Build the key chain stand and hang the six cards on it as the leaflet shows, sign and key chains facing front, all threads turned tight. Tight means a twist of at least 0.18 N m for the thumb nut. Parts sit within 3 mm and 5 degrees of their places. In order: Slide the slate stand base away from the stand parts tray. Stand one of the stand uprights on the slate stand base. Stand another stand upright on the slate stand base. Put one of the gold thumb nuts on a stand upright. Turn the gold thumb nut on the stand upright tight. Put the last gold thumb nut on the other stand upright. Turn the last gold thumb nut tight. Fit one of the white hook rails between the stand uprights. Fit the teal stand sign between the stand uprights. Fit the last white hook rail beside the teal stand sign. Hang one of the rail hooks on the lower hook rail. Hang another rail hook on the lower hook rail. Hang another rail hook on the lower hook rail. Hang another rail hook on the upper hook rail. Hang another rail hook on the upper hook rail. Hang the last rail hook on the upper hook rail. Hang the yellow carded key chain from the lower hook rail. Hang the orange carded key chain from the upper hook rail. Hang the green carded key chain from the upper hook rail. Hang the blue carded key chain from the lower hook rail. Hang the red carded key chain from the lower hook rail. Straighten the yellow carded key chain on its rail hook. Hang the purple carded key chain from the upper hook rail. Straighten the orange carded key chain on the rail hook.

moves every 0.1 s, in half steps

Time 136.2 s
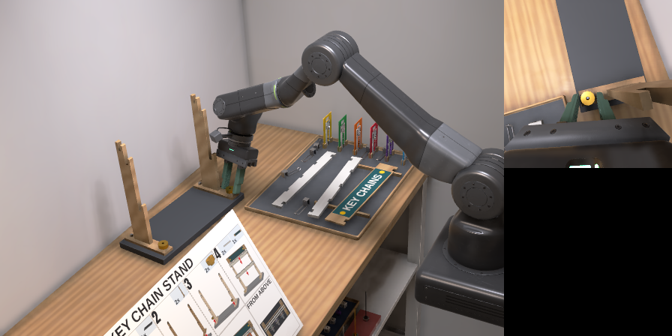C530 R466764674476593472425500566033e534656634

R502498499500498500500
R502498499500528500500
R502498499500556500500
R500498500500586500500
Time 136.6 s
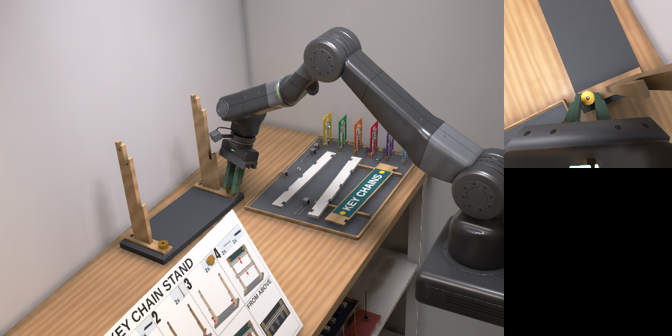C530 R466764673469593479445501584023e535654633

R500498500500602500500
R500498500501602502500
R500498500500596500500
R501498502500588500500
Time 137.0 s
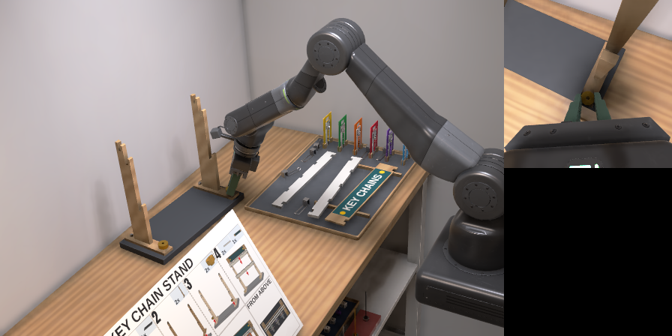C530 R466765673463593506516500599023e536646624

R501498502500582500500
R501498502500574500500
R501498502500570500500
R501498502500574500500
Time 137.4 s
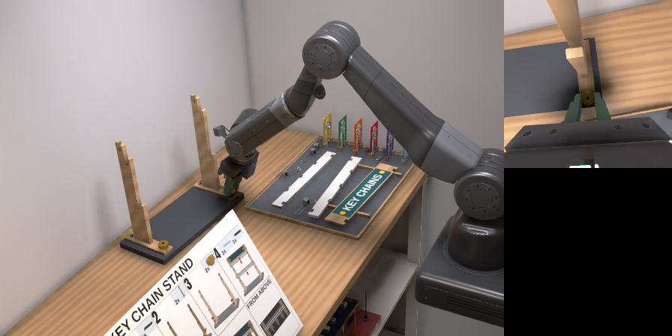C530 R466765674472593524565500576023e534645618

R501498502500578500500
R501498502500588500500
R502498503500598500500
R502498503500606500500
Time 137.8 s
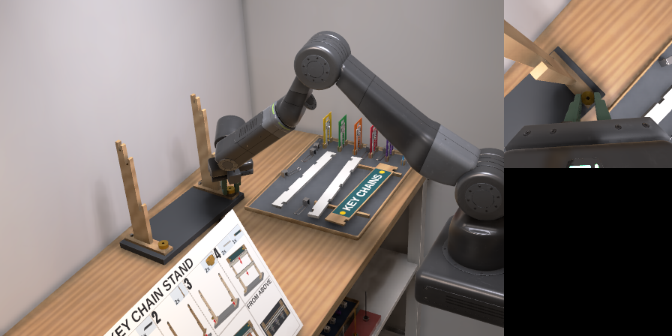C530 R466765674493593536598500519023e529649614

R504498502500610500500
R504498502502598499500
R504498502502574499510
R504498502502546499500
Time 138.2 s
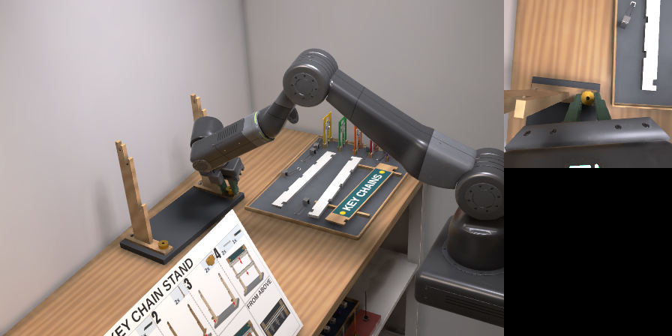C530 R466765674516593533590500456023e522658613

R505498503502522499500
R504498505500492500500
R501498502500462500500
R502498499500432500500
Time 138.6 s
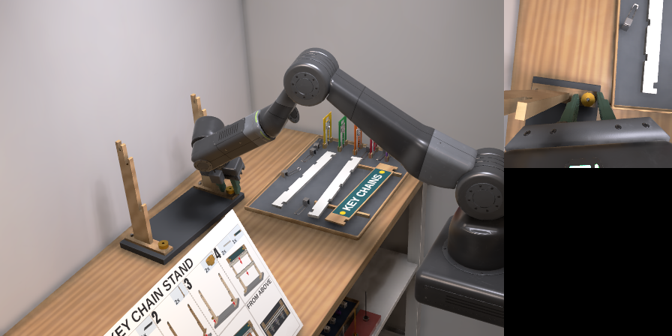C530 R466764674514593534593500463033e522658614

R502500499500408500500
R501498502501396502500
R500498500501392502500
R500498497500398500500
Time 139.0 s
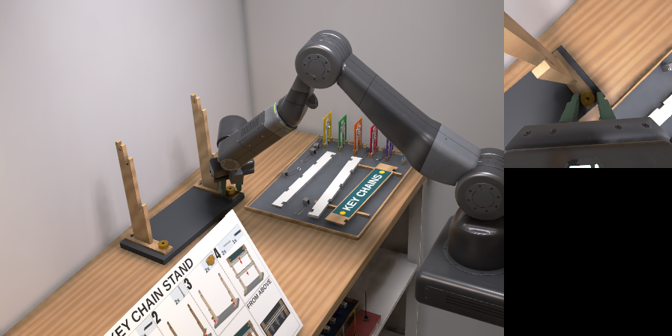C530 R466765674484593534591500542033e529648614

R502498499500410500500
R500498500500418500500
R500498500500424500500
R499496498500428500500
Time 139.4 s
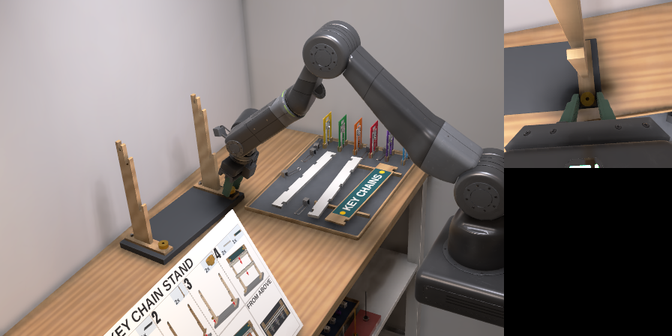C530 R466765674469593521557500582033e534645618

R502496499500426500500
R502498499500420500500
R502500499500412500500
R502500496500406500500
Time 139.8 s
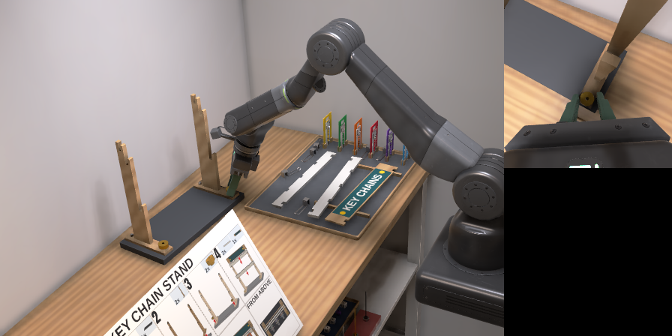C530 R466765674463593498495500600033e536646625

R502498496500398500500
R502498496500394500500
R502498499500408500500
R502498499500432500467
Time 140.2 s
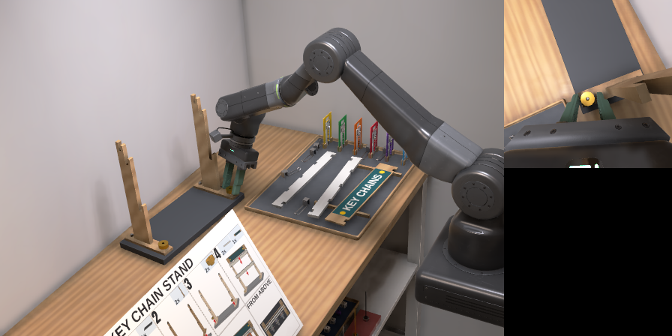C530 R466765673473593474432500573033e535654633

R503498498500462500500
hold
R502498499500516500500
R502498499500544500500
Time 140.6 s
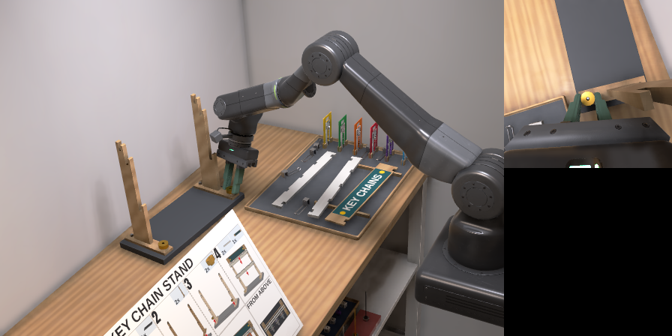C530 R466765673473593474431500572024e534656634

R500498500500574500500
R501498502502598499500
R501498502502604499500
R501498502500600500500
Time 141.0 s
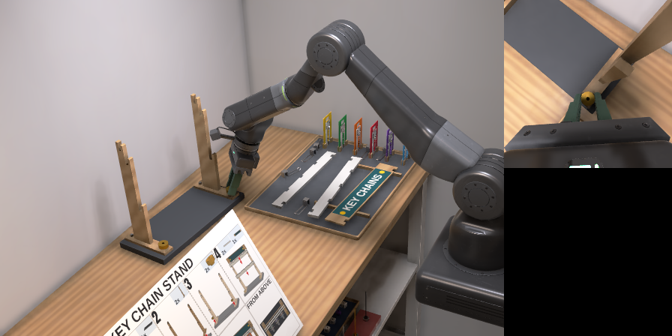C530 R466765673463593497492500600024e536648627

R501498502498592501500
R501498502500584500500
R501498502500576500500
R501498502500572503500
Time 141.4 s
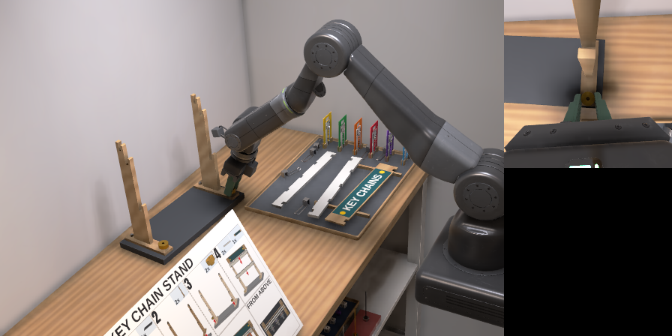C530 R466765674468593519550500586024e534645620

R501498502500572503500
R503498500500576500500
R503498500500584500500
R503498500498594501500
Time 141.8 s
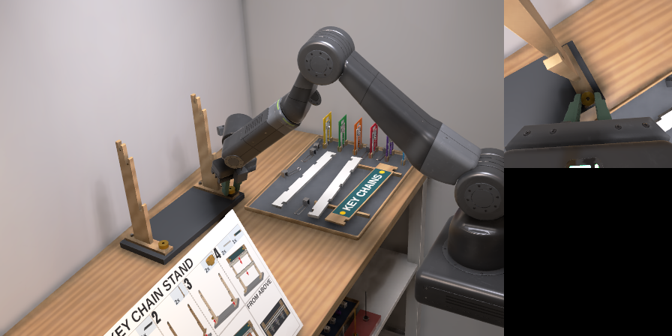C530 R466765674484593534590499544024e531647615

R503498500498604501500
R503498500500610500500
R503498500501604502500
R503498500501584502500
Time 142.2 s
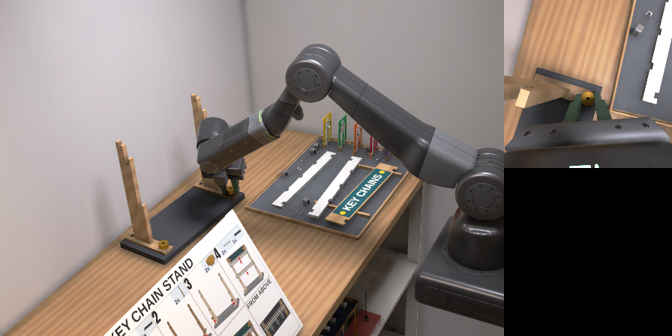C530 R466765674512593536595499470024e524655613

R503498500501560502510
R501498502501532502509
hold
hold
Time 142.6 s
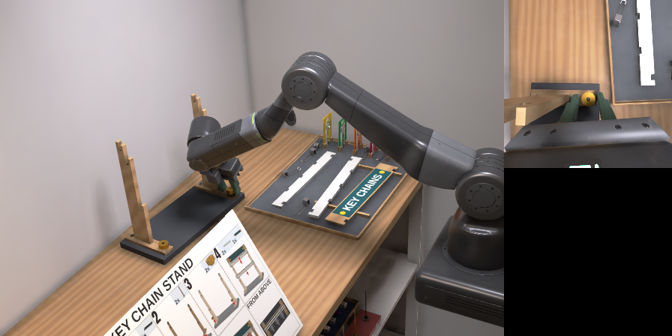C530 R466765674518593533587500452033e521660614

R502500499500500500500
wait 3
R503498500
hold
hold
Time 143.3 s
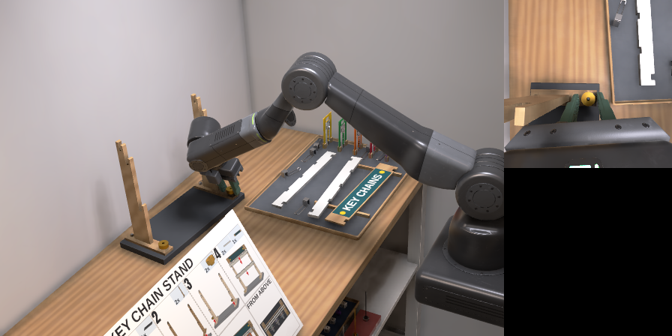C530 R466765674519593533587500452033e521660614

R503498500500476500500
R504498502500450500500
R504496502498422501500
R503498500498402501500
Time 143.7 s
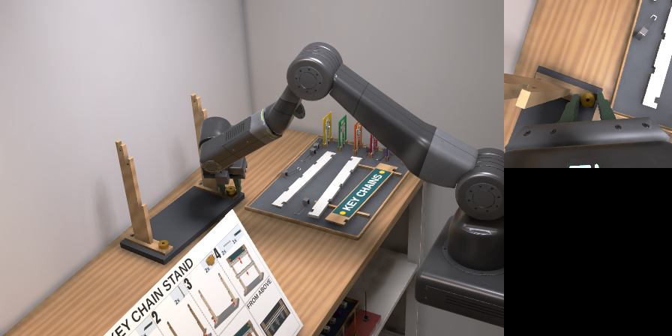C530 R467765674503593537600500492033e524654613

R502498499500392500500
R500498497501394502500
R500498500501402502500
R500498500500412500500
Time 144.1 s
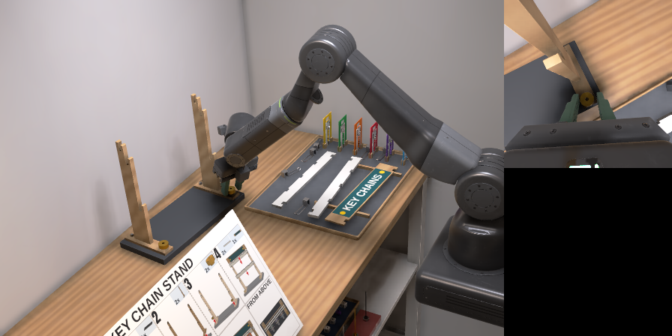C530 R466765674479593531583500556033e531646615

R502498499500422500500
R500496497500428500500
R502498499500428500500
R502500499500424500500
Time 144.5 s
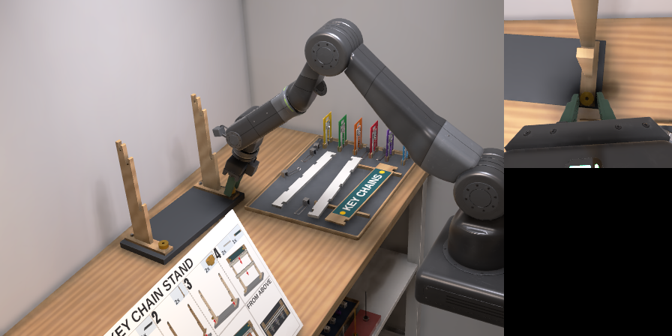C530 R466765674465593513536500593033e535644620

R502498499500418500500
R500498497500410500500
R500498497500402500500
R500498497500394500500
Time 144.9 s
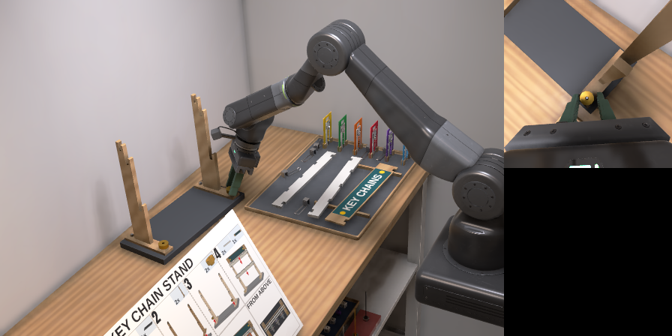C530 R466765674464593488470500595033e537648628

R503498498500398500500
R503498498500416500500
R503498498500444500467
R502498499500472500500
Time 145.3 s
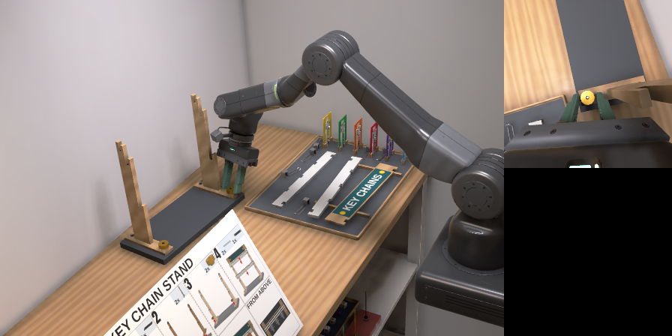C530 R466764674475593472425500567033e534656634

R502500499500498500500
R502498499500528500500
R502498499503556500500
R500498500503584500500
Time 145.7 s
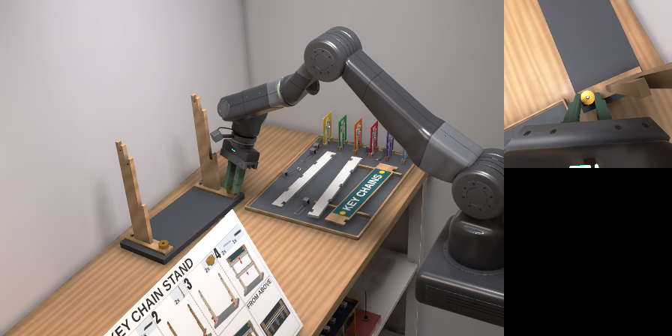C530 R467765674469593480446500584025e535653633

R500498500500602500500
R498498501500604500500
R498498501500596500500
R500498503501588502500
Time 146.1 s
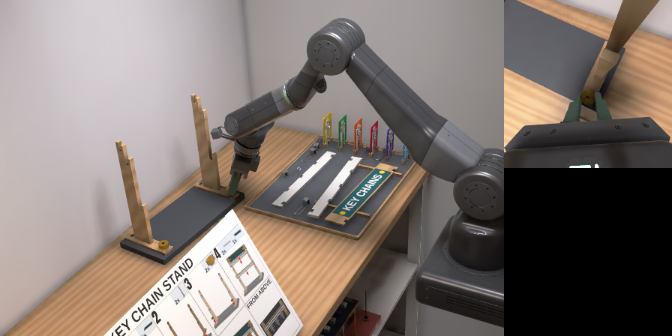C530 R467765674464593506516500599025e536646624

R500498503500582503500
R500498503500574503500
R500498503501570502500
R500498503500572500500
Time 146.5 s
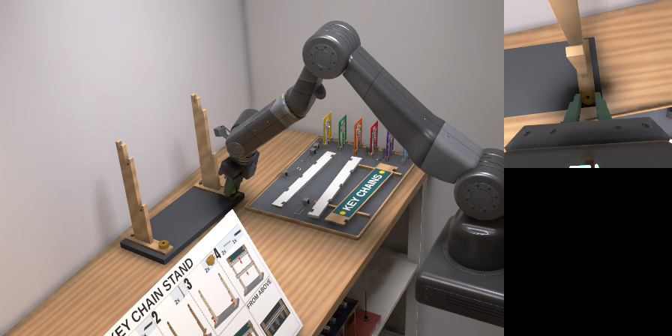C530 R466765674472593525565500576025e534645618

R500498503500576500500
R501498504500584500500
R502498503501596502500
R504498505501606502500
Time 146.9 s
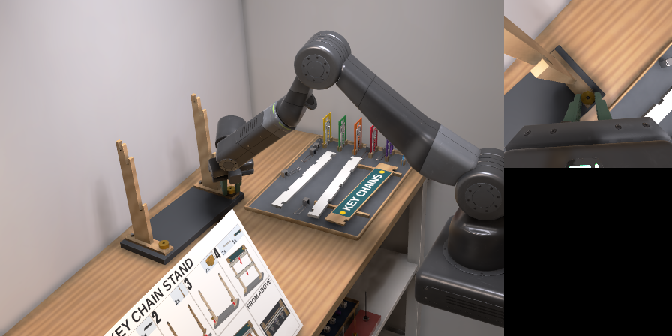C530 R466765674493593536598500520025e529648614

R504498505501610502500
R504498505500598500500
R504498505500578500500
R505498503503550500510
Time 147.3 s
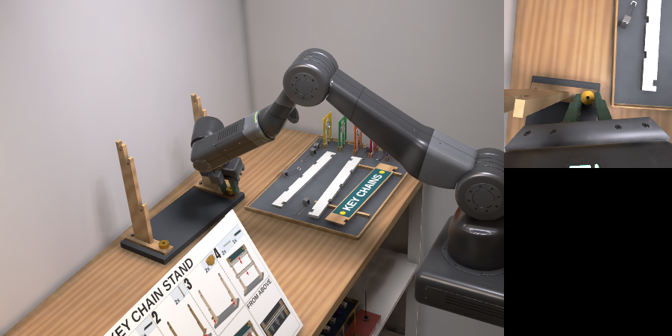C530 R466765674516593533590500457025e522658613

R505498503503524500508
R505498503502494499500
R505498503500466500500
R504498505500436500500
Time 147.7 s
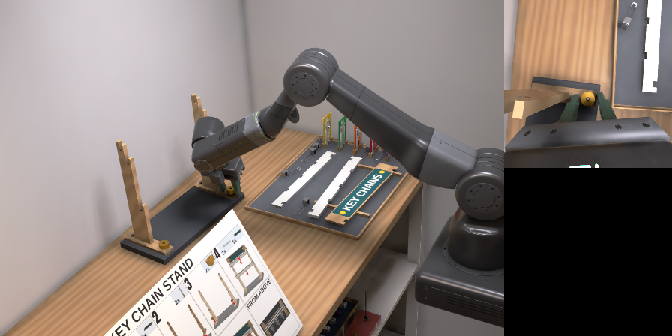C530 R467765674512593535594500467033e522658613

R502498503500410500500
R500498500500394500500
R502498499500392500500
R502498499500398500500
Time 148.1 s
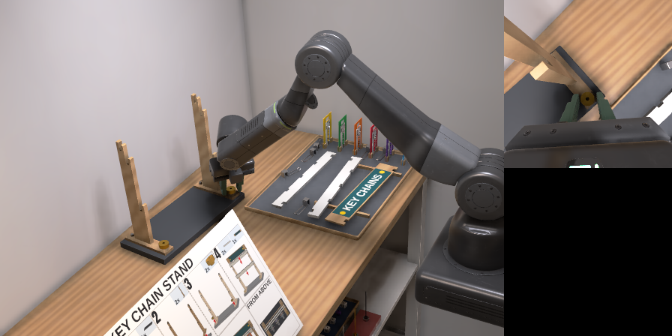C530 R467765674485593534592500540033e529648614

R502498499501408502500
R500498500501416502500
R502498499500424500500
R499496498500428500500
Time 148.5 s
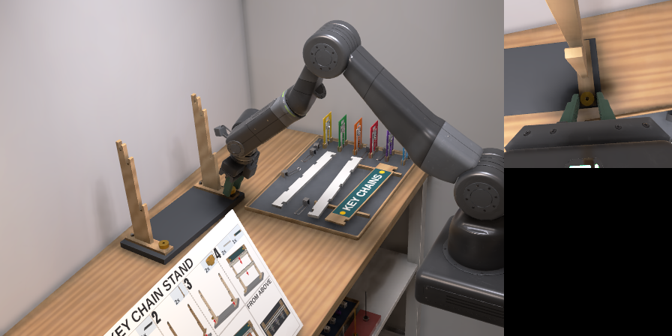C530 R466765674468593520553500585033e534645618

R502498499500428500500
R502498499502422499500
R500500497502414499500
R500498497500406500500
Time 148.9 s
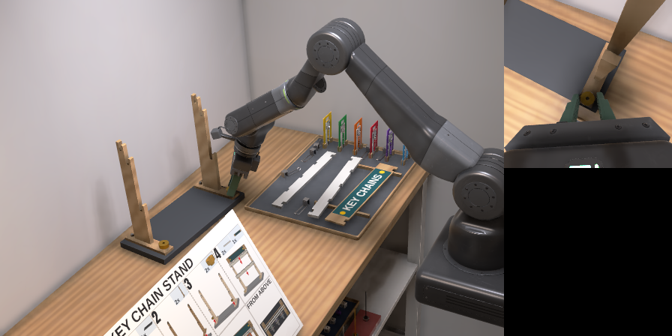C530 R466765674463593503506500600033e536646625

R502498499499398498500
R503498498500392500500
R503498498500406500500
R503498498500430500467
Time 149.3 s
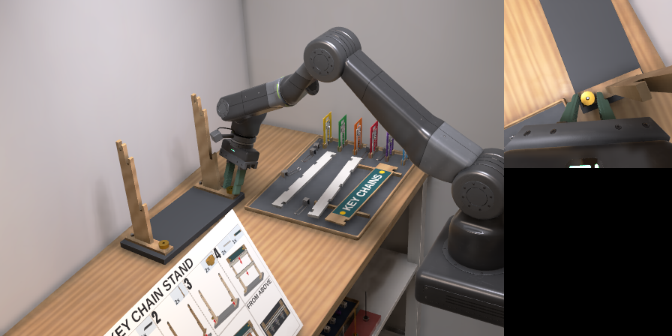C530 R466765674473593475433500574033e535654633

R503498498500458500500
R502500499
R502500499500514500500
R502500499500542500500
